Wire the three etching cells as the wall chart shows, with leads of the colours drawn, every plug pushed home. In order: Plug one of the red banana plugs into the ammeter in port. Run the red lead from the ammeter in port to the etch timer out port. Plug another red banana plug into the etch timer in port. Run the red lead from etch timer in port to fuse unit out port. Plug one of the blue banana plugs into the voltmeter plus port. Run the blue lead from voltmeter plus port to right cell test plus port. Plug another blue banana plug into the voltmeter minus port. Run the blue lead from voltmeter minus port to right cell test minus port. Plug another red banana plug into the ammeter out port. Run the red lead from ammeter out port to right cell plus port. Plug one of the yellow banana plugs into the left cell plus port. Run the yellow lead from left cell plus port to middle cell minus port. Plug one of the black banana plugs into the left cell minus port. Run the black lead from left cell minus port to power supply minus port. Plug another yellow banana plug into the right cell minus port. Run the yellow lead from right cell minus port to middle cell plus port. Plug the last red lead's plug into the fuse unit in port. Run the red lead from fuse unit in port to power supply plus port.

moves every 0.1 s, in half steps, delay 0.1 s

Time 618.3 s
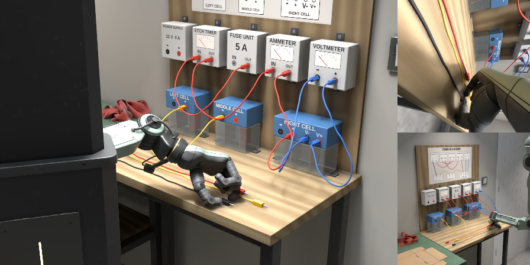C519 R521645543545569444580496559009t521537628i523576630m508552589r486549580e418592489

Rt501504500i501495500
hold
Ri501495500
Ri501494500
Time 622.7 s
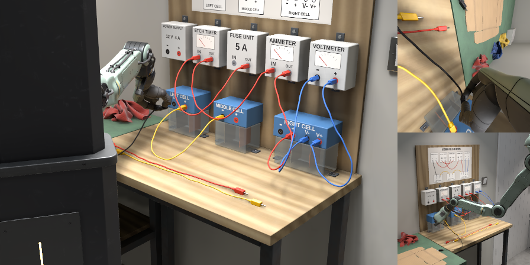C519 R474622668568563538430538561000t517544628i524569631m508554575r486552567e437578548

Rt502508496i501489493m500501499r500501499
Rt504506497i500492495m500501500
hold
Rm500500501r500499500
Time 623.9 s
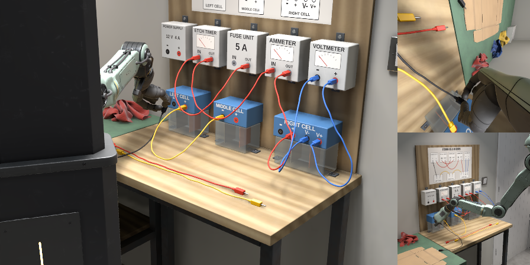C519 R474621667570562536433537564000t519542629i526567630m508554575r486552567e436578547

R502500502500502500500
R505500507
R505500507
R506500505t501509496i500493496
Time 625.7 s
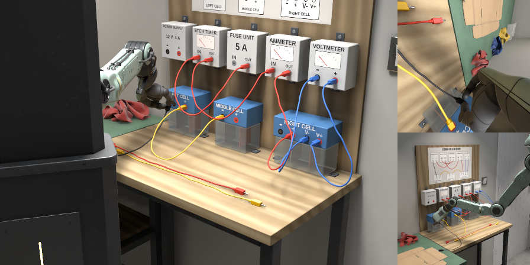C519 R477621670570562536434537565000t518542629i527567630m508554575r486552568e437576550

R505498507500496498500i494494497
R505498507i496492495
R507500507502496500500t505513493i502486491
Rt504514492i503484489
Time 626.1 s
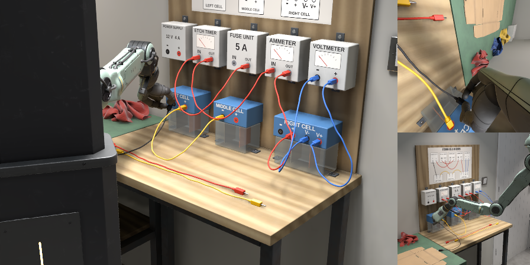C519 R478621672570561537433538563000t516544629i525568632m508554575r486552568e438576552

hold
Rt503513493i502486491
hold
hold
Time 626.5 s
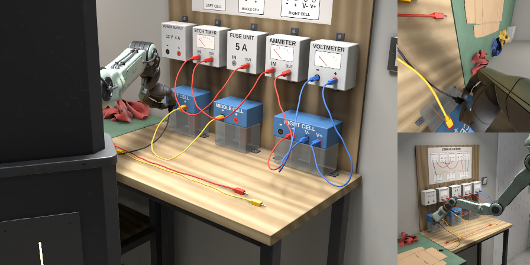C519 R478621672569561539432537563000t517543629i525568631m508554575r486552568e438575552

Ri503486491
Rt502510495i502489494
Rt501503498i501496498
R500500498t500499500i500501500
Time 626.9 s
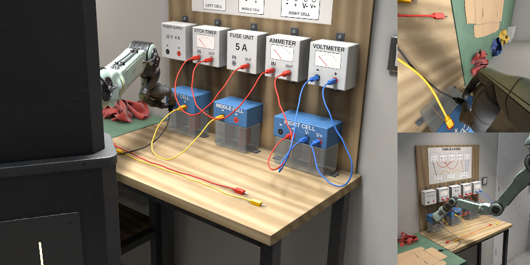C519 R478621672569561539432537563000t516543629i524568631m508554575r486552568e438575552

hold
Rt500499500i500502500
R498500500t501498500i499503500m500499503r500499502
Rt503495500i499506500m500498508r500498506
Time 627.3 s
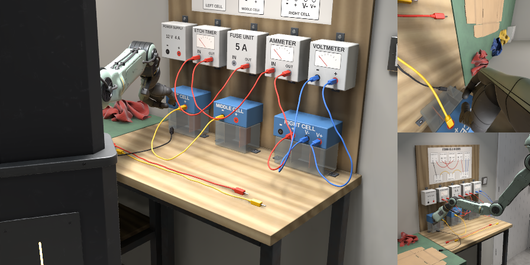C519 R478621672569561539432537563001t516542629i525569631m508554576r486552568e438576551

Rt504495500i499506500m500498509r500499506
R500500500t504497500m500499508r500499507
Ri500501499m500500506r500499506
hold
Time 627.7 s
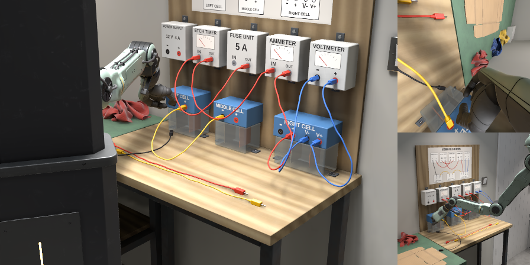C519 R478621672569561539432537563007t520537629i523575631m508552585r486550575e438576551

R498500498496502504500t501500500r500499502
R496500496491504507500m500500501
R495502493487506511500r500500501
R495504491483508514500
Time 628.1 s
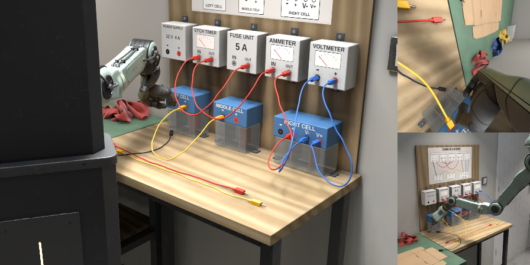C519 R478621671567565534432538563007t522537629i524575630m508552589r486548579e439575553

R495502491482508516500
R493504491482508518500
R495502493484506515500
R496500496489504509500
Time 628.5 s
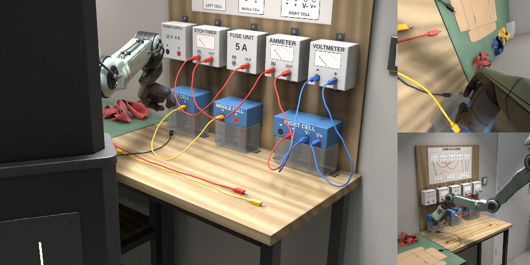C519 R476623669560577521431538562007t522537629i524575630m508552589r486549580e441570558

hold
R498500500
hold
hold
R498514504511492495500t500496500i499504500
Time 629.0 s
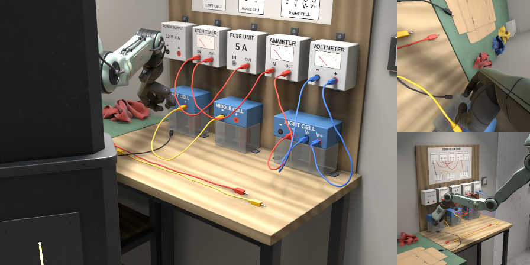C519 R475623668559579518431538561007t522537629i524575630m508552589r486549580e442568561

R493530507521486490500t500493500i499507500
R493542507529484489500
R497544510531484493500t500497500
R507552509528490503500
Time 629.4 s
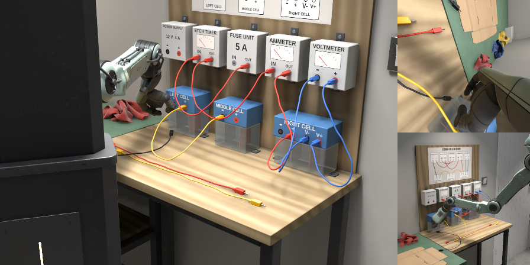C519 R474628670561572533427533560016t522531629i523581630m508552589r486549580e440573554

R517552510525494515500
R524552504522498520500
R524546500522500520500
R518538498517500516500
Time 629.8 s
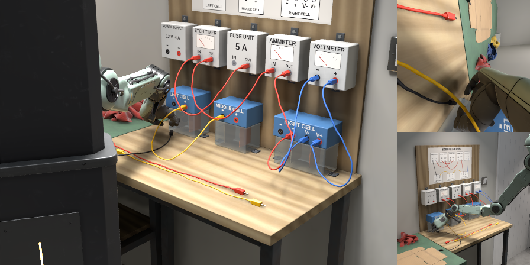C519 R477639673553569549423516561017t522531629i523582630m508552589r486549580e443575550

R510528499509500509500
R504514500
R502504500
R502504498
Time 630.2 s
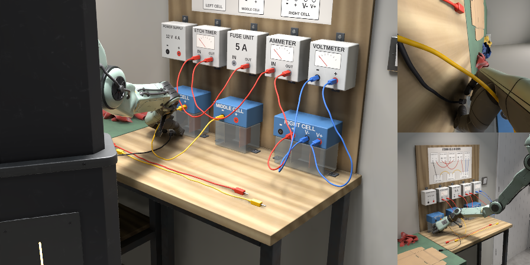C519 R479645673548569555422505562017t522531629i523582630m508552589r486549580e446574550

Ri500500501
hold
Rt500501500i500499501
Rt500505500i500496501
R498504498500500502500i500495500
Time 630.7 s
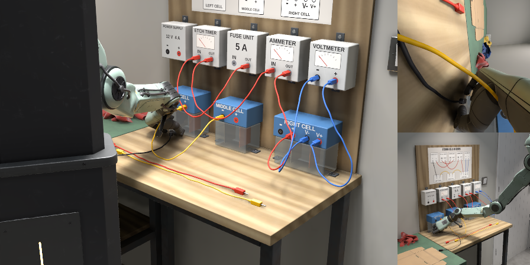C519 R479645673548569555422505562017t522531629i523582630m508552589r486549580e446574550

Ri501495500
R500506498500500502500i501495500
R498504496t500501500i501495500
R498504496500500500500t500502500i500495500
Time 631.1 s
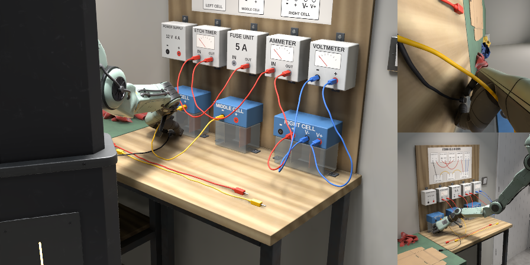C519 R479645673547569555422503562010t522536629i523578630m508552589r486549580e447574550

R498506496502500502500t500503500i500495500
Rt500503500i500498500
R498506496t500500499i500498499
R498506496t501507496i502491496m500500498r500500498
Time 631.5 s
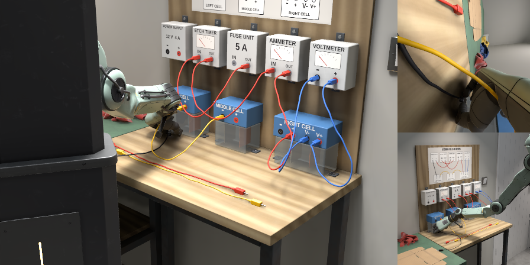C519 R479645673546569556422501563006t522538629i524574631m508552589r486549580e446575549

Rt502513493i503485492m500500496r500500496
Rt502516493i503484492
Rt502514494i503486493m500500496r500500497
R498502498m500500496r500500497
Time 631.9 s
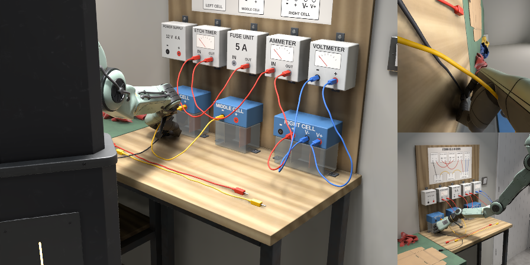C519 R479645672546569556422501563000t523542626i525569629m508552586r486549576e446575549

R496500496t501515493i501484492m500500496r500500497
R493498491t501515493i498485492m500500496r500501497
R487488493491498491500t502516492i497485492m500500496r500501497
R482468498484498480500m500500496r500501497
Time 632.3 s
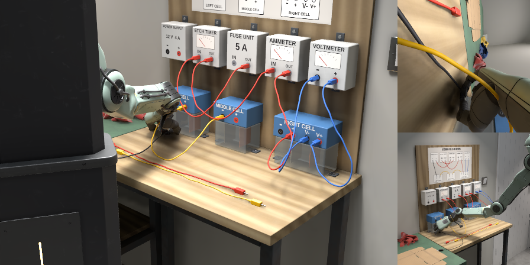C519 R478644672546570556422501563000t522543627i529568630m508552581r486549572e446576548

R478456498480500478500t503513494i503487493r500501497
R478452496480500478500t502509496i502490495m500501498r500501497
R482450494482502478500t502511495i502488494r500501498
R489448493486502481500t502513494i502487492m500502499r500501499
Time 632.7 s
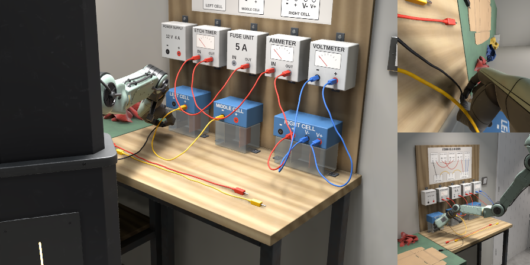C519 R474636671556568547423521560000t522543628i525568631m508553577r486551568e441577548

R495448491489504485500t503515493i503485491
R503450494493506487500t503516492i503483490
R508462499497506490500t503518491i502482489
R514478503t503515493i503484491
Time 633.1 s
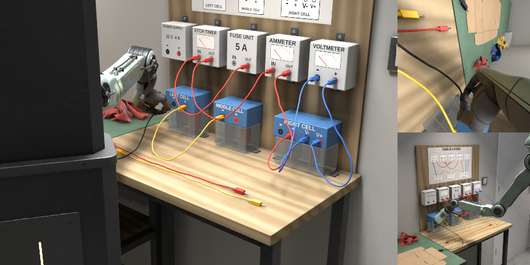C519 R473625669564565541428534560000t521543628i525568631m508554576r486551567e437578548

R512490505t503511495i502488493m500500499r500501499
Rt502508497i501491495
Rt502508496i501491495
hold
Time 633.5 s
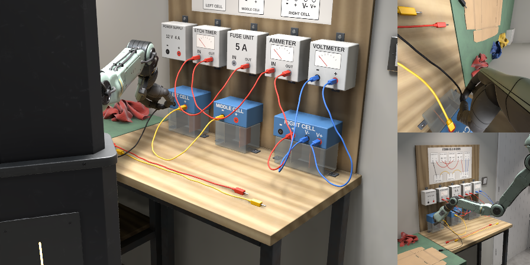C519 R476621669567563539430537561000t521542629i525568631m508554575r486552567e438577549

hold
hold
R502498502
R502498504500498498500
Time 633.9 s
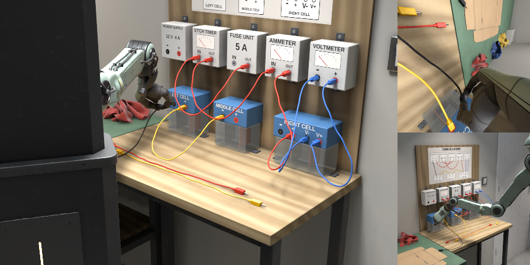C519 R476621669567563539430537561000t521542628i525568631m508554575r486552567e438577549

R503498506
R503498506500498500500
R505498507
R506500505
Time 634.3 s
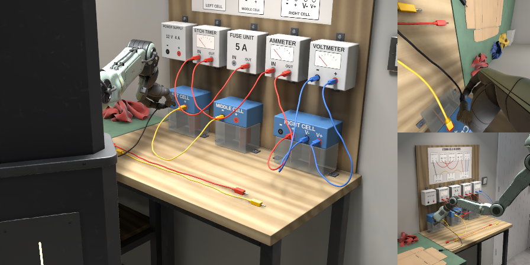C519 R476621670567563540429538560000t521542628i525568631m508554575r486552567e438576550

R506500505
R504500504
R503500506
R505500507
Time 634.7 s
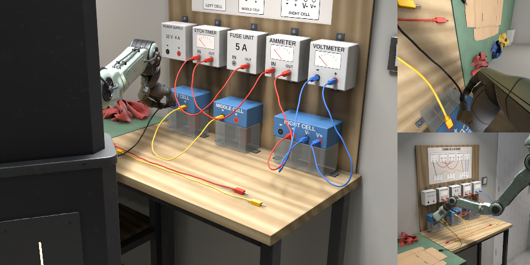C519 R478621672567563540429537560000t521542628i525568631m508554575r486552567e439575552

R505500507
R505498507
Rt501510495i501490494m500500501r500499501
R504500504t502512494i502488493
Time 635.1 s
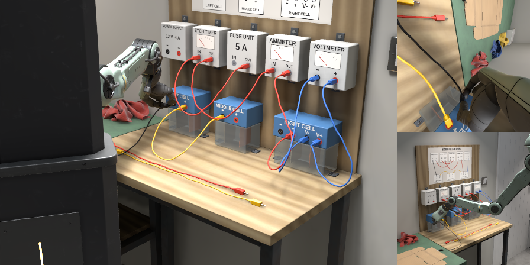C519 R478621673567563540429538560000t522542628i525568631m508554575r486552567e440574553

Rt502514494i502486492
Rt502516492i502485490
Rt502519490i502482488
Rt505526484i505475482
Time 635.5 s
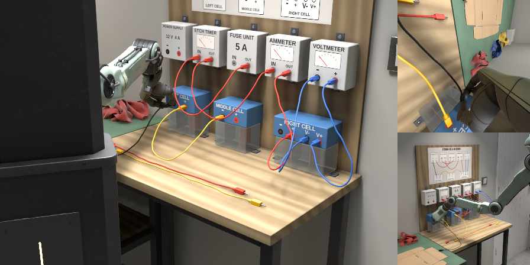C519 R479621673567563540429538560000t521542628i525568631m508554576r486551567e440574553

R504498504t505527483i505474481
R505500507t505528483
R507500509500498500500i505473480
R509498511
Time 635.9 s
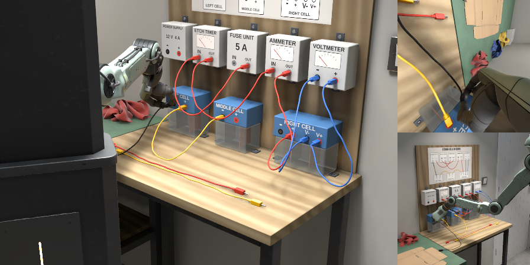C519 R479621673567563540429538560000t521543628i525568631m508554576r486551567e440574554

R513498513
R515500516500498500500
R515500516
R513498515
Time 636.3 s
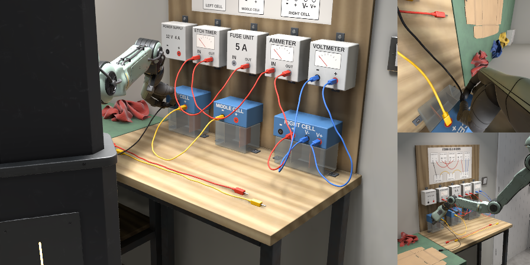C519 R480621674566563540428538559000t521543628i525568631m508554576r486551567e441573555

hold
hold
R507498509t503518491i503483489
R504498504t500503499i500496499
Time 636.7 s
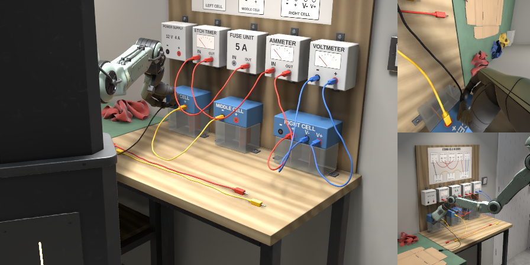C519 R480621674566563541428538558000t521543628i525568631m508554576r486551567e441572555

R502498502500500500500t500499500i501500500
R496498496i501501500
R479490484500504504500t500499500
R459482472501512508500t500499500i500501500
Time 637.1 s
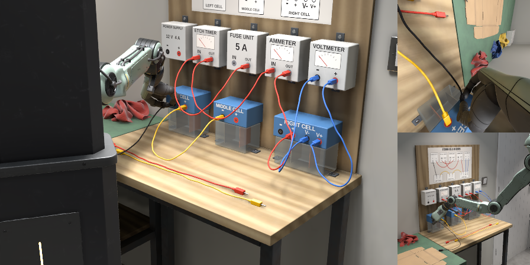C519 R480620674566563541428538559002t521541628i525569632m508554576r486551567e440573554

R439482462506526517500t500496499i500504499
R430488457507538527500t501494500i499507499m500499506r500498505
R433494463509544531500t501496500m500499507r500497507
R443498470509544531500t501499501i499503500m500500507r500497508
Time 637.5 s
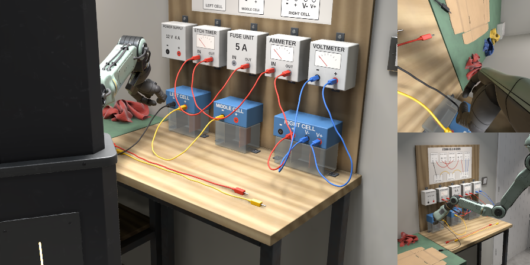C519 R467617666564570532436526572007t521538628i525574631m508554577r486551569e434579546

R448502473511544531500m500500507r500499507
R450504475511546531500m500499506
R452508477511546531500i499500500m499499505
R456510480511544531500r500500501
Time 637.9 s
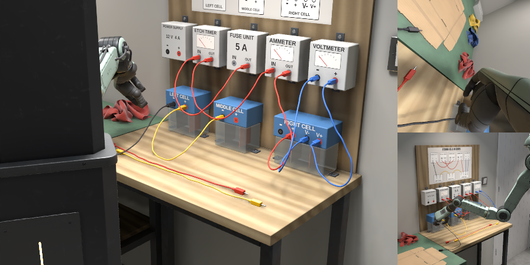C519 R456618660555581519457509590009t522536629i524576631m508553586r486548578e429583540

R460514482511544531500m500500501
R461516484511546531500
R461516484513546531500
R460516482513544531500
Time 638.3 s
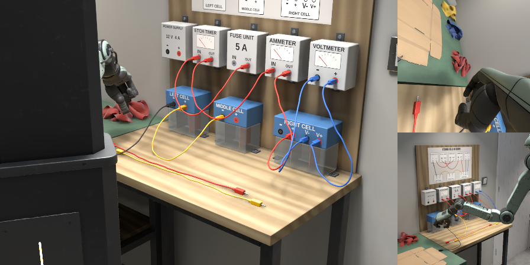C519 R445621654537592509494493600009t522536629i523576631m508552589r486548579e426585535

R460518480513544531500
R458518480513544531500
R456520478513544531500
R454522475513542533500
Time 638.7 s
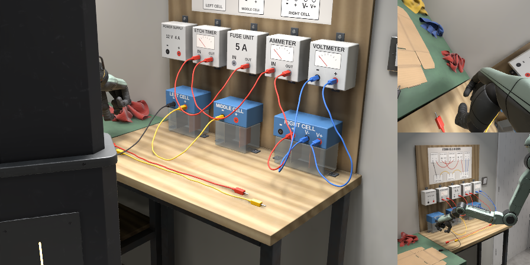C519 R435625650517598510531486594009t522536629i523576631m508552589r486548579e423587530

R452522473515542534500
R450524473515544532500
R448524475513542531500
R448526475513540531500
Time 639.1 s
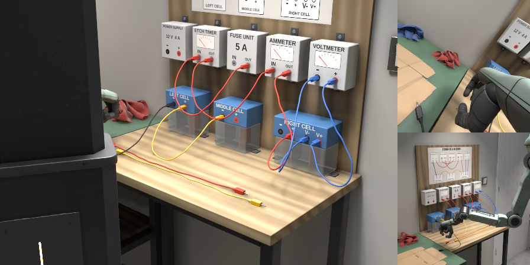C519 R423630645496598518563488577009t522536629i523576631m508552589r486548579e420589523

R450526479511534527500
R453528483508528521500
R459524490507520515500
R466520497503512510500
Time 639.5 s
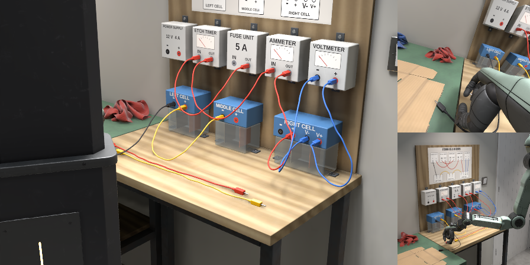C519 R412636640483594530582497557009t522536629i523576631m508552589r486548579e418590519

R482512500
hold
hold
hold
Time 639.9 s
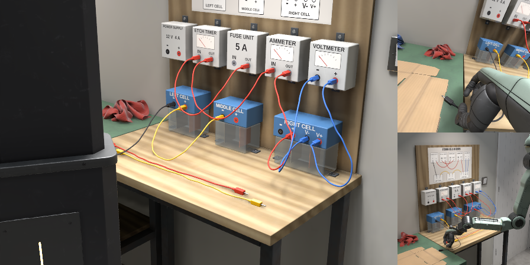C519 R407639640481593532585500552009t522536629i523576631m508552589r486548579e417590519

hold
R488506519502504500500
R476516536502506500500
R474528540500506500500
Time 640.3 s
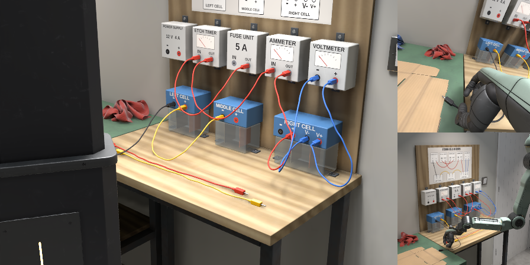C519 R406639642481593533586500551009t522536629i523576631m508552589r486548579e416590521

R479534534500506500500
R488532519
R498524504
R500514498
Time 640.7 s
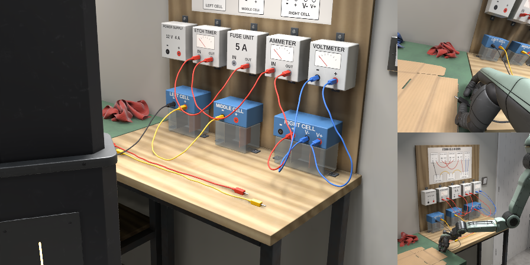C519 R402646649482593534588499547009t522536629i523576631m508552589r486548579e413587530

hold
hold
Rt499502500i500496500
Rt499504500i500495500
